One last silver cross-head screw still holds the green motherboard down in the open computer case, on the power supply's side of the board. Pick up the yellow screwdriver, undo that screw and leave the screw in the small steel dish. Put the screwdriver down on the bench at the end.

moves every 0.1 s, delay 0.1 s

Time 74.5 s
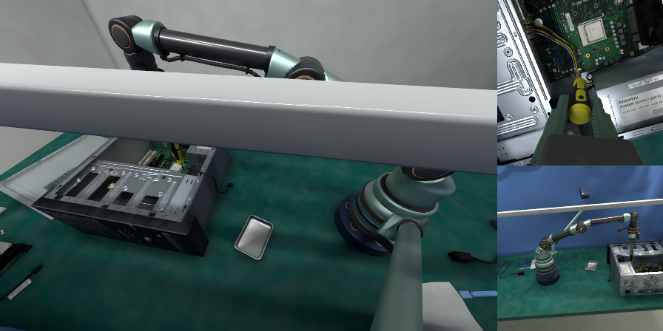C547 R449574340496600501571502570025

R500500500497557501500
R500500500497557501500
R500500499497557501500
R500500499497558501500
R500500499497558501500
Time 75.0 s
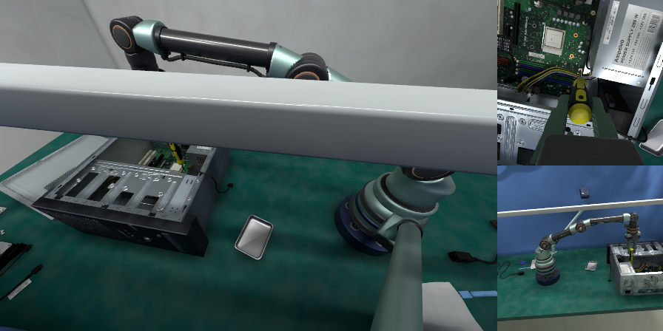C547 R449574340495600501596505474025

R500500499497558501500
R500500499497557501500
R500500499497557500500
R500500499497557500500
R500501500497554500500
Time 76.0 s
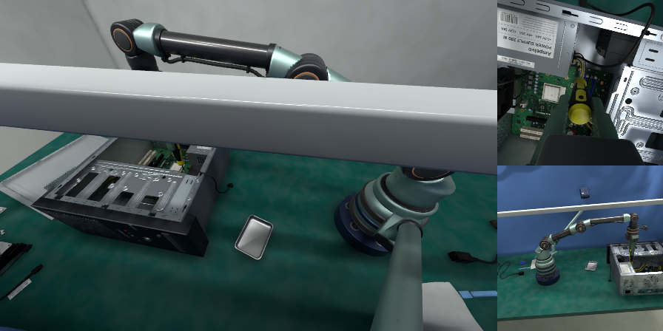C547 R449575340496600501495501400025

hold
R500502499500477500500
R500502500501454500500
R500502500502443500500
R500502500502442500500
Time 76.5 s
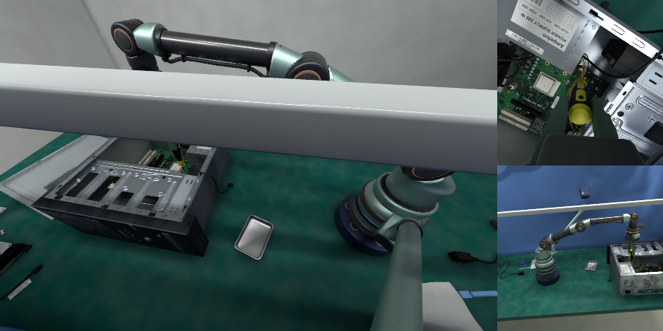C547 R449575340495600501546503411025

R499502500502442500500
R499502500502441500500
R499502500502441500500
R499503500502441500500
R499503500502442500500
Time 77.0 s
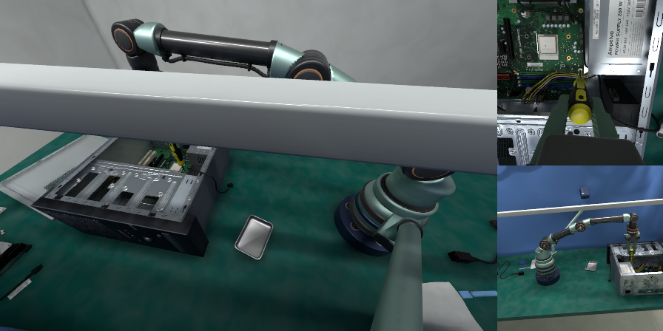C547 R449575340495600501600505495025

R500504500502442500500
R500504500502442499500
R499504500502441499500
R499504500502441499500
R500504500502441500500
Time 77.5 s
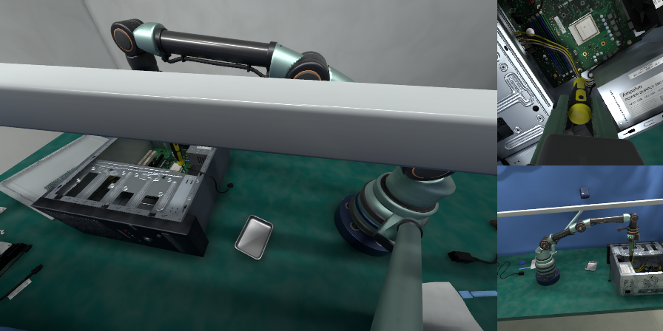C547 R449575340495600501545501589025

R500504500502442500500
R500504500502442500500
R499504500502441499500
R499504500502441499500
R500504499502442500500
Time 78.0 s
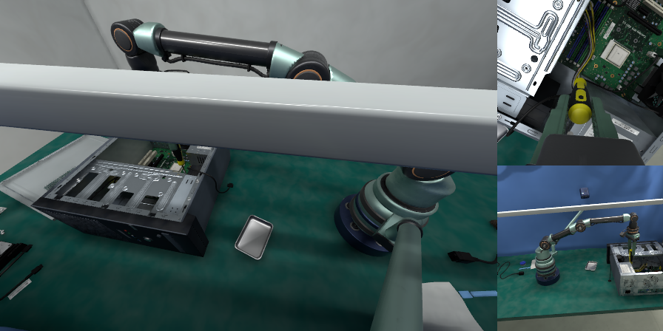C547 R449575340496600501454497589025

R500504499502442500500
R500504500502441499500
R499504500502441499500
R500504500502441500500
R500504499502442500500
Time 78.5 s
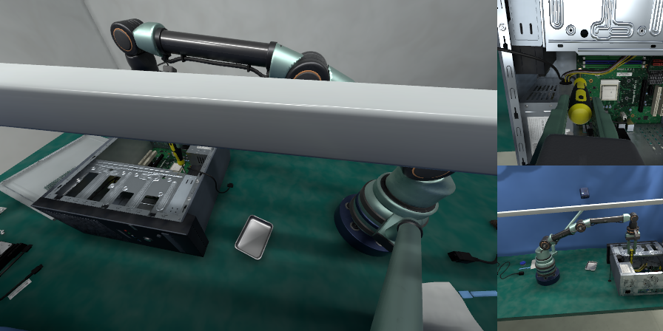C547 R449575340495600501400495505025

R500504500502442500500
R499503500502441499500
R499503500502441499500
R500503500502445500500
R500500499501465500500
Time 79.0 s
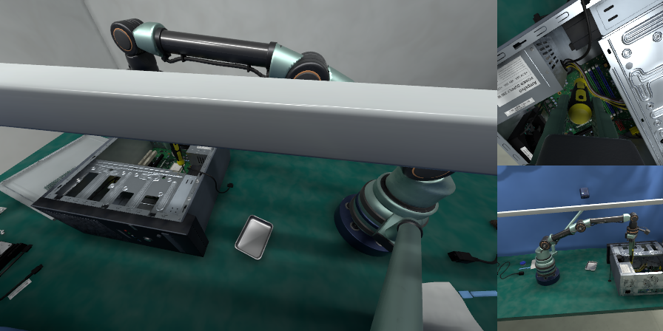C547 R450575340495600501445498417025

R499497500500490500500
R499496500498520500500
R499496499497544501500
R499498499497555501500
R499499499497557501500
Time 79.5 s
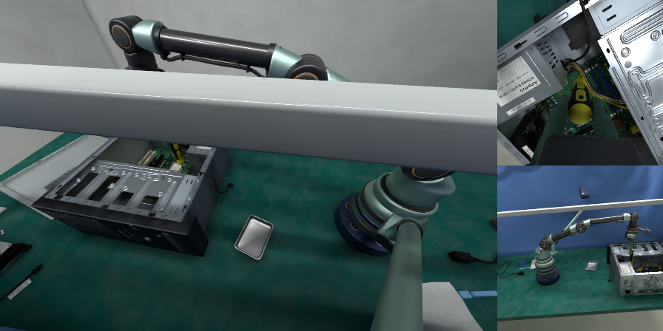C547 R449574340496600501411497455025

R500500500497557501500
R499499500497557501500
R499499500497558501500
R500500499497558500500
R500500499497557501500
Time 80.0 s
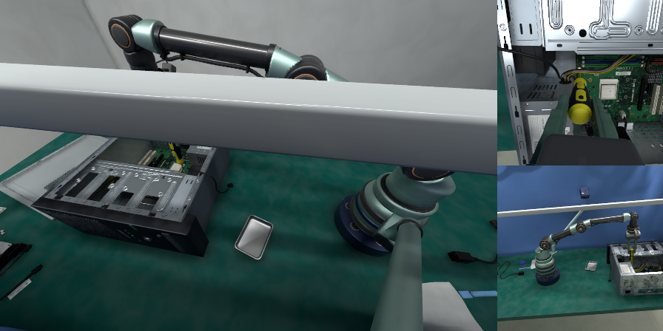C547 R449574340495600501411495546025

R500500499497557501500
R500500500497558500500
R500500500496558500500
R500500500497557500500
R501500500497558500500
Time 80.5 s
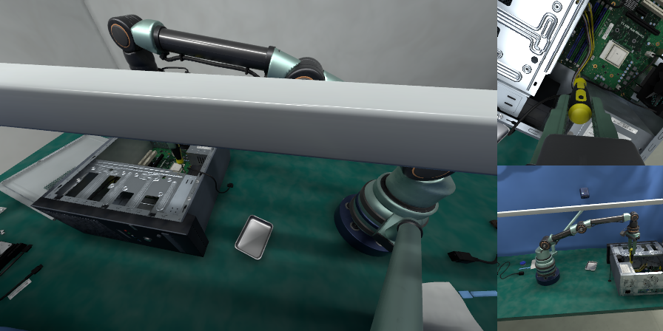C547 R449574340496600501505499600025

R501501500497558500500
R500500500497558501500
R500500499497557501500
R500500499497557501500
R500500500497558501500
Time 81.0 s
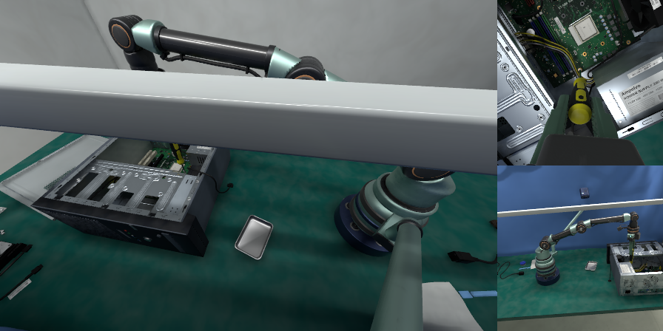C547 R449574340496600501584503554025

R500500500497558501500
R500499500497557501500
R499499499497557501500
R499500499497558501500
R500501499497558501500
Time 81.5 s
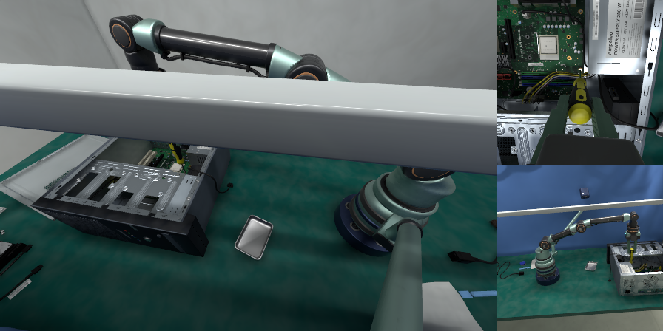C547 R449574340495600501583505445025

R500500499497558501500
R500500499497557500500
R500500499497557500500
R500501499497554500500
R500502500498534501500
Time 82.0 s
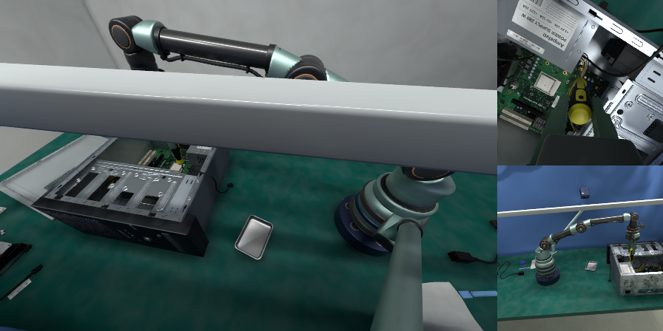C547 R449574340496600501507501400025

R500503500499513501500
R500502500
R500503500
hold
hold
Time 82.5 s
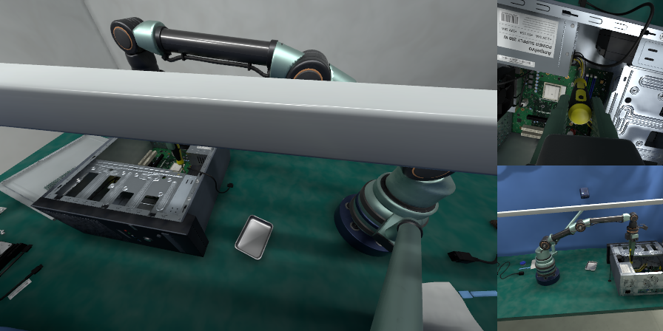C547 R449575340495600501495501400025

hold
hold
R500501499
R501499499
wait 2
R500501500
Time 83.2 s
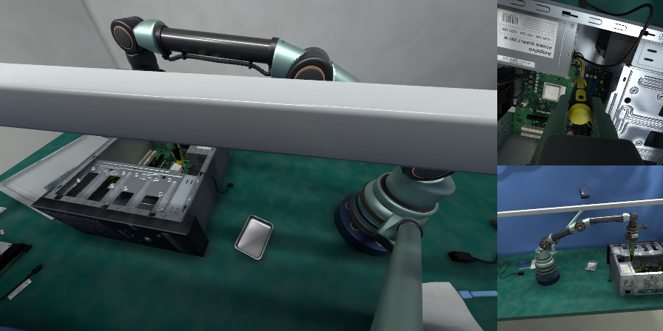C547 R450574340495600501495501400025

R500502500
R500503500
R500503499
hold
hold
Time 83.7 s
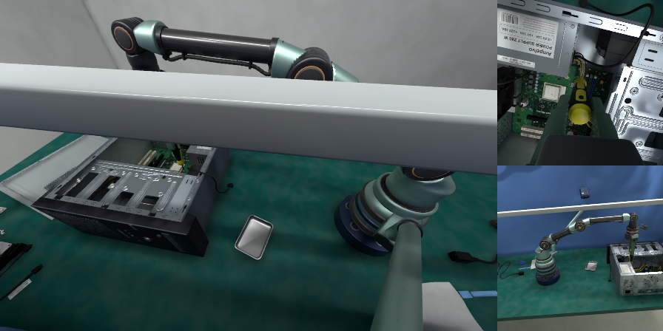C547 R450575340495600501495501400025

R501501499
R501499499
hold
hold
R500500500
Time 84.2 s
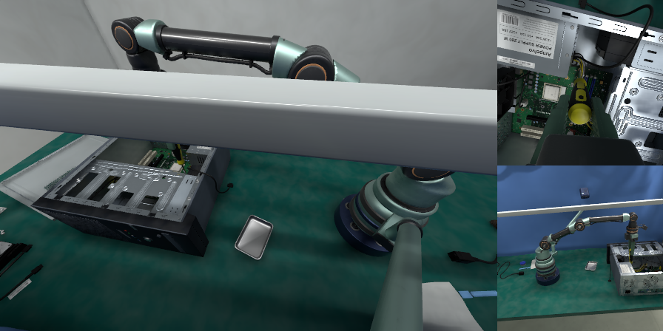C547 R450574340495600501496501400025

R500502500
R500503499
R500502499
hold
R500502499
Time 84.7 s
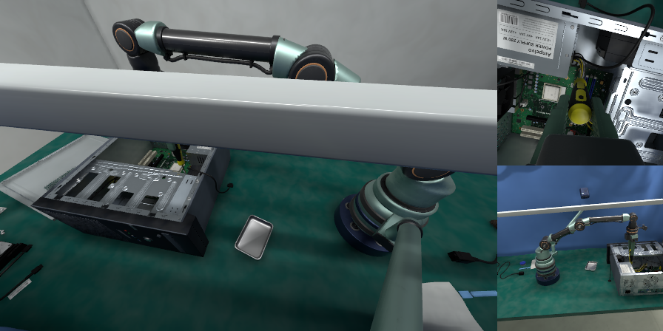C547 R450575340495600501496501400025

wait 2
R500502500500477499500
R500502500501454499500
R500503500502444499500
R500503500502442499500
R500503500502442499500
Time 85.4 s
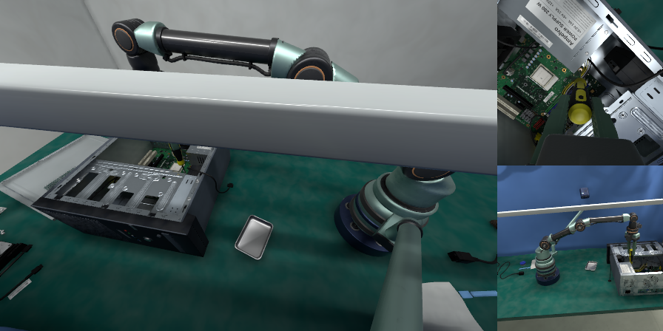C547 R450575340495600501571504430025

R500504500502442499500
R500504500502442499500
R500504500502442499500
R499504500502442499500
R499504500502441499500
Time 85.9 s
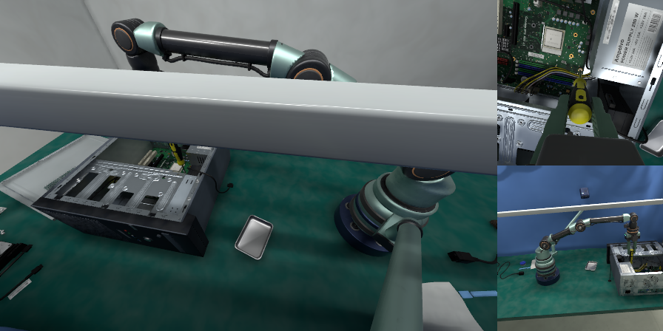C547 R449575340495600501599504516025

R499504500502441500500
R500504500502442500500
R499504500502442500500
R499504499502442499500
R499504499502441499500
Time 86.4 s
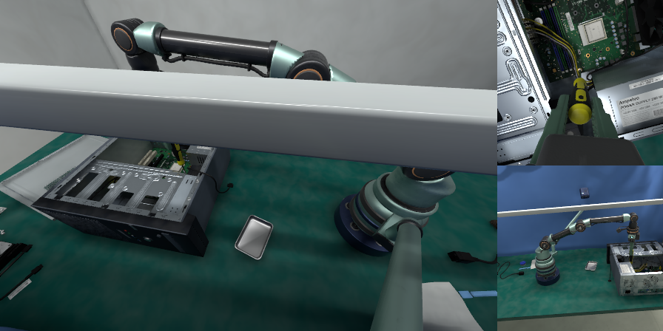C547 R449575340495600501536501593025

R499504499502441500500
R500504499502442500500
R500504499502442500500
R500504499502441499500
R499504499502441499500
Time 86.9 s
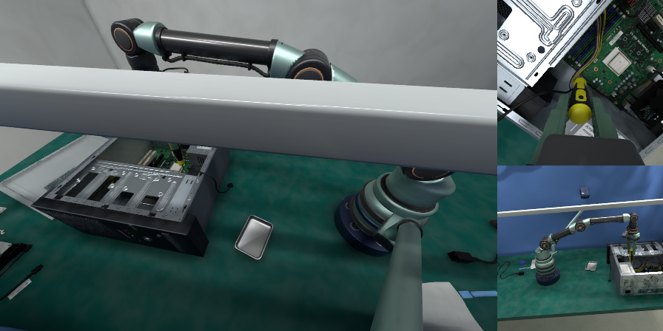C547 R449575340495600501436496577025

R500504499502442499500
R500504499502442500500
R500504499502442500500
R500504499502442499500
R500504499502442499500
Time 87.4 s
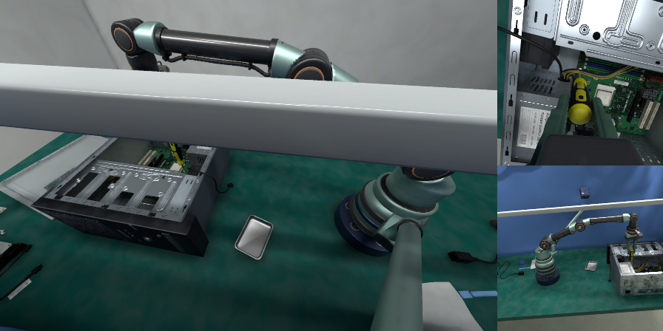C547 R449575340495600501404496474025

R501504499502441499500
R501504499502441499500
R500504499502446499500
R500501499501465499500
R500498499500490500500
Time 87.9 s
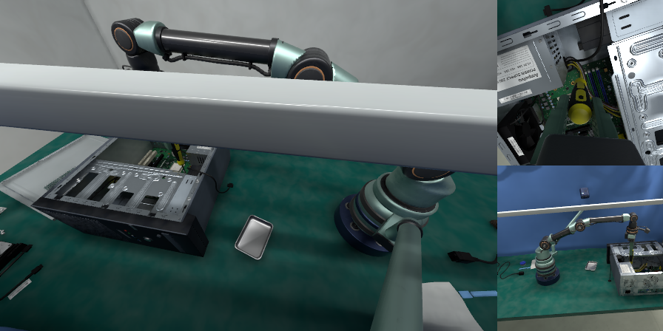C547 R450575340495600501454499411025

R500497499498520500500
R499496499497544500500
R499498499497555501500
R499499499497557501500
R499500499497557501500
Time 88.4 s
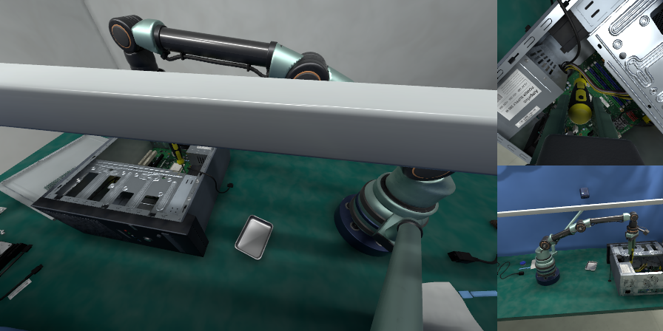C547 R449574340495600501407496464025

R499500500497557501500
R499500500497558501500
R499499500497558501500
R499500499497558500500
R500500500497557500500
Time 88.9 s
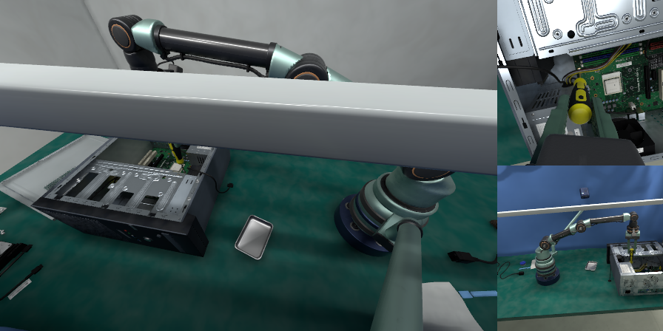C547 R449574340495600501430496571025

R500500500497557501500
R500500500497558501500
R500500500497558500500
R500500500497558500500
R501500500497558500500
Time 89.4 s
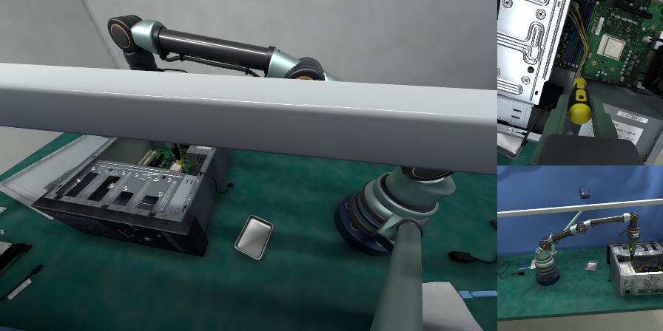C547 R449574340496600501526500596025

R501500500497557500500
R500500500497557501500
R500500500497558501500
R500500500497558501500
R500500500497558501500
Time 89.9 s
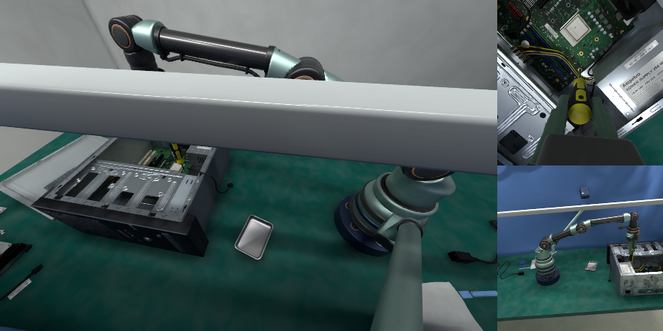C547 R449574341496600501597504526025

R500500500497558501500
R500500499497558501500
R500500499497557501500
R500500499497557501500
R501500499497557501500
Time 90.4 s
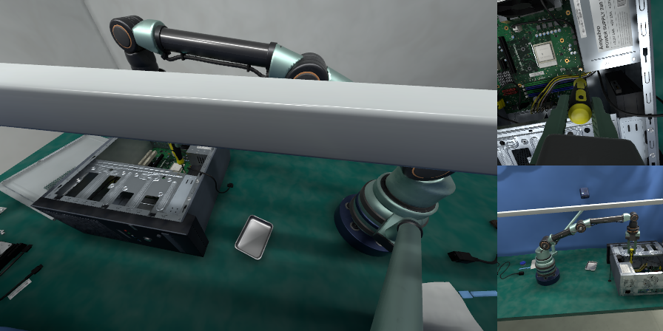C547 R449574340495600501570504429025

R501500499497558501500
R500500499497558500500
R500501499497554500500
R500502499498534500500
R500502499
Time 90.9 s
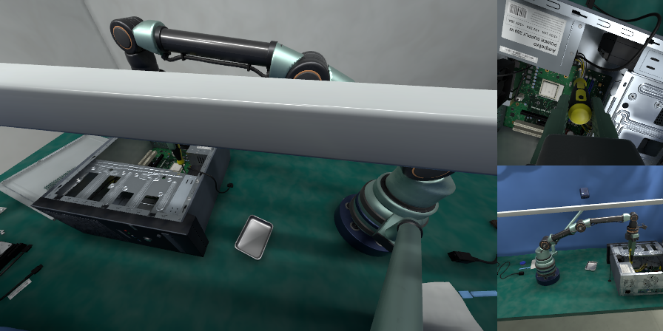C547 R450575340496600501497501400025

R500503500
R501503500
hold
hold
R500503500500477500500
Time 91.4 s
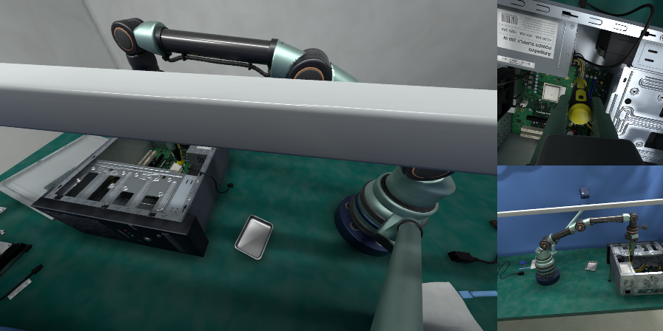C547 R450575340495600501495501400025

R500503500502454499500
R500504500502443499500
R500504500502442499500
R500504500502441499500
R500505500502441499500
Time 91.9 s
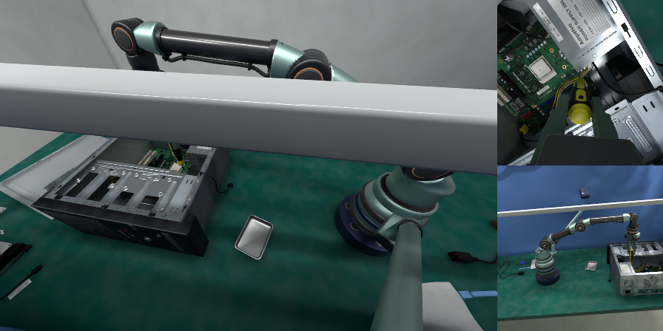C547 R450575340495600501578504437025

R500505500502442499500
R500505500502442499500
R500505500502441499500
R499505500502441499500
R499505500502442499500
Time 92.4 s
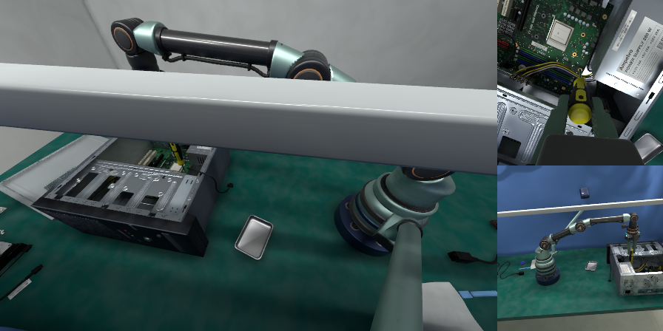C547 R449575340495600501589503545025

R500505500502441499500
R500505500502441500500
R500505499502441499500
R499505499502441499500
R500505499502442499500
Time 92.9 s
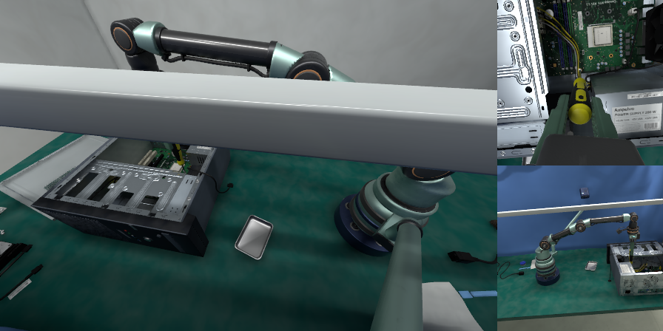C547 R449575340495600501515499599025

R500505499502442499500
R500505499502441499500
R500505499502441499500
R500505499502441499500
R501505499502441499500
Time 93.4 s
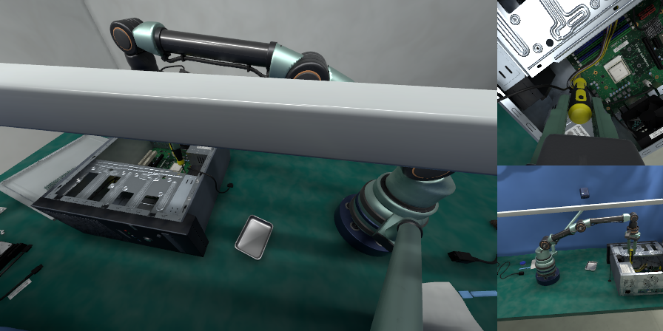C547 R449575340495600501422496563025

R501505499502441499500
R501505499502442499500
R501505499502442499500
R501505499502441499500
R501505499502441499500
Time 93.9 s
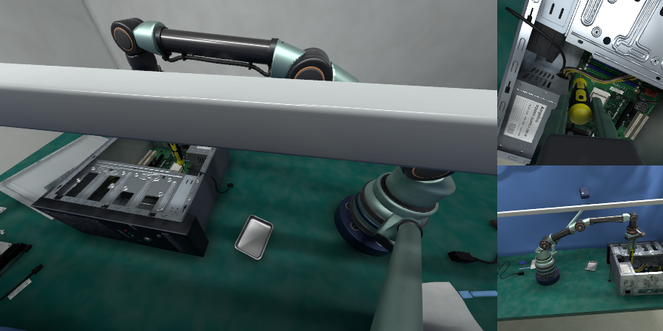C547 R450575340495600501407496464025

R501505500502442499500
R501504500502446499500
R500502500501465499500
R500500500500485499500
R500497500
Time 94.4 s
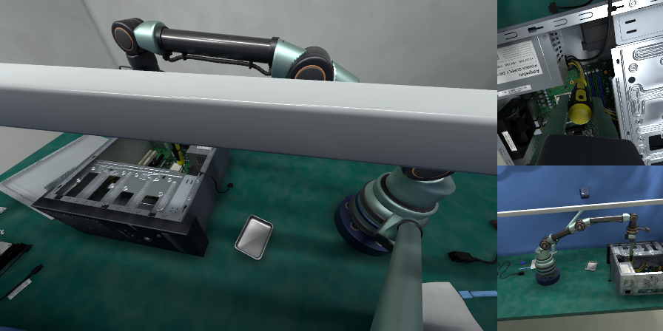C547 R450575340495600501455499411025

R500495499
R500495499
hold
hold
hold
R499498502
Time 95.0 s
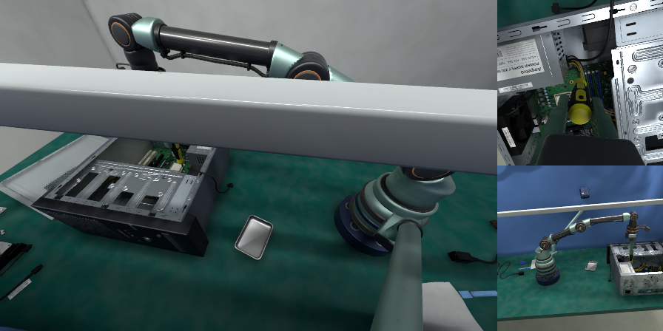C547 R450573340496600501455499411025

R499496505500501501500
R500492508500502502500
R500486510500502503500
R502479508501502504500
R503471504501501504500
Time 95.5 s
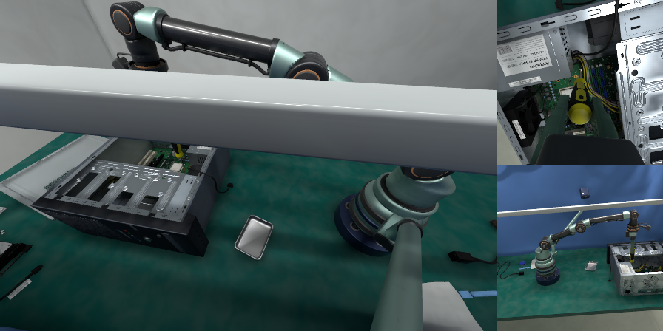C547 R450566344491600503453498412025

R505461501501501504500
R507454499501500505500
R510447497502500507500
R512444495502502507500
R517447488499511505500
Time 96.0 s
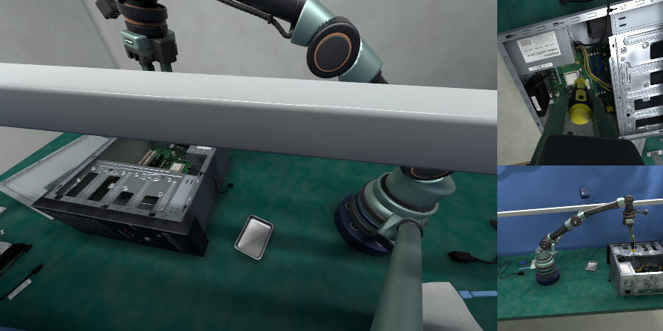C547 R454543343481598505452496413025

R521456481496519502500
R521474479495522501500
R519491482495520501500
R518499484496519501500
R517500484496518501500
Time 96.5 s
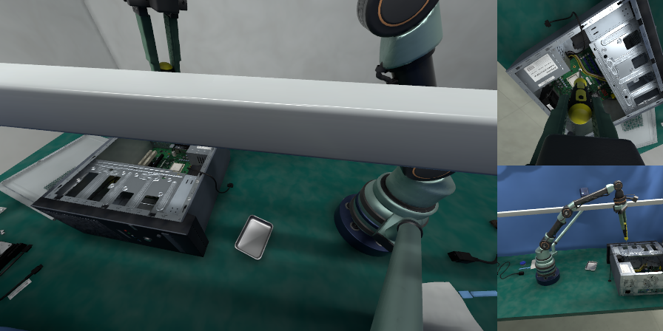C547 R465531333480598505423487438025

R518500483495519501500
R526500478494525502500
R534500471492532504500
R541500467490537505500
R545502464488541505500
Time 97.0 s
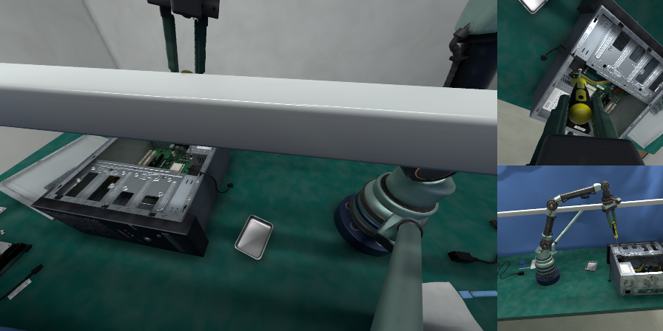C547 R482531319475597504404475489025

R547508462486543504500
R546517462485545503500
R541529465484546501500
R535540470483548499500
R530548474483550498500
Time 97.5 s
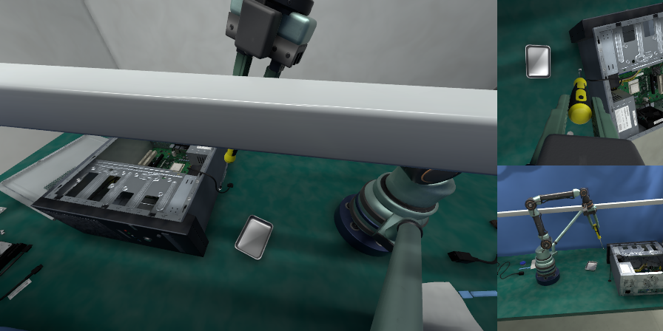C547 R501542304471596500426478563025

R526552476483551497500
R522554480485547497500
R518553484487541497500
R514545488491529498500
R509532492
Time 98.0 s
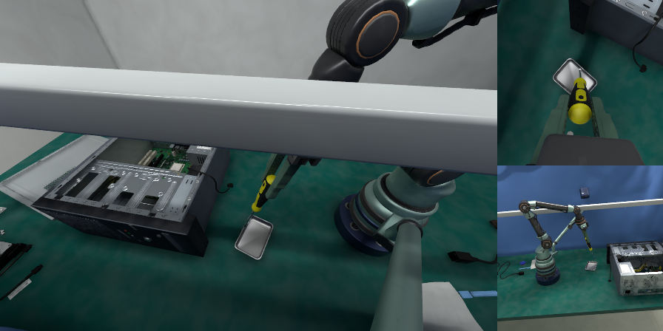C547 R512571295474597497494501600025

R505518495499503500500
R502507498
R500501499500500500500
hold
hold
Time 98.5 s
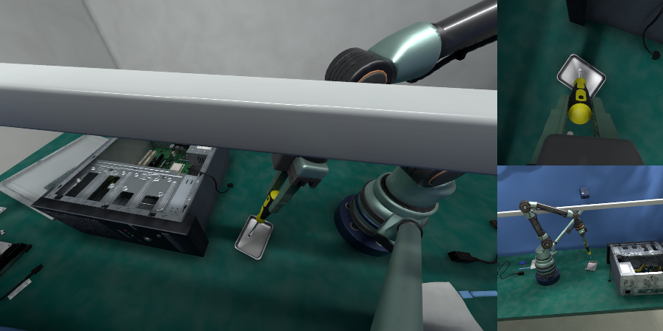C547 R513575294474597497494502600025

hold
R500501501
R500503501
R500505501
R500506501
R500506501
R500505501
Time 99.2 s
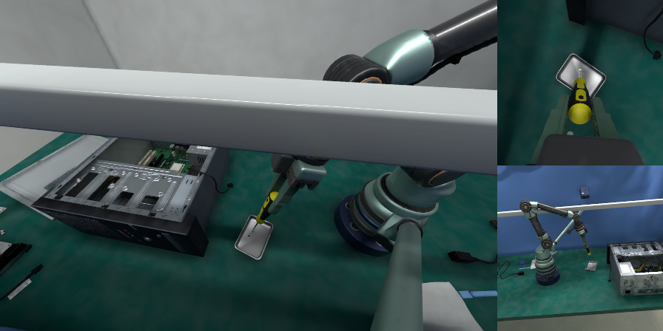C547 R513577294474597497494501600025

R501505501
R501505500
R500505500
R500505500
R500505500
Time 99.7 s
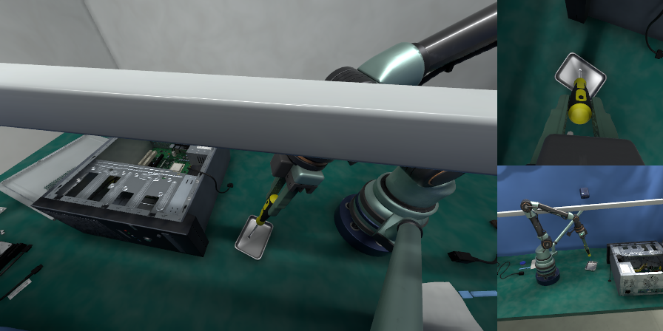C547 R513580294474597497494501600025

R500500500
hold
hold
hold
hold
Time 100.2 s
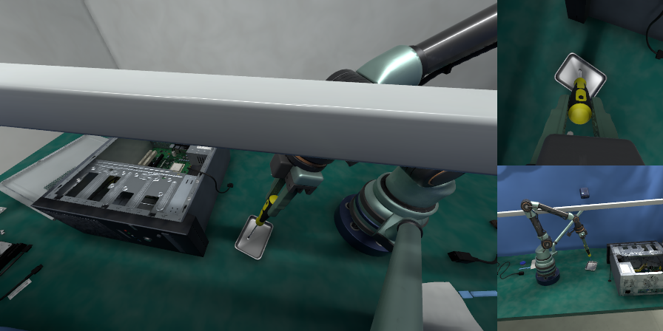C547 R513580294474596497494501600025

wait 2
R502501500
R503502500
R504503501
R505504501
R507505501
